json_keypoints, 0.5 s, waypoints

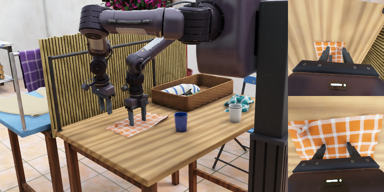R 528 -12 13, 0 0 -100, -7 -100 0, 70. L 563 150 113, 7 -15 -99, 99 -13 9, 42. Camera -448 1068 583, 62 -72 -29, -77 -64 -5
{"right": {"points": [527.9, -12.0, 133.5, 530.9, 32.9, 13.5, 524.4, -57.0, 13.5]}, "left": {"points": [554.5, 168.0, 231.4, 593.8, 145.8, 116.0, 532.9, 154.1, 110.2]}}

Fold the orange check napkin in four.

{"right": {"points": [527.8, -11.8, 129.5, 530.5, 29.9, 9.5, 524.4, -53.7, 9.6]}, "left": {"points": [555.4, 168.0, 230.6, 594.6, 145.8, 115.1, 533.7, 154.1, 109.4]}}
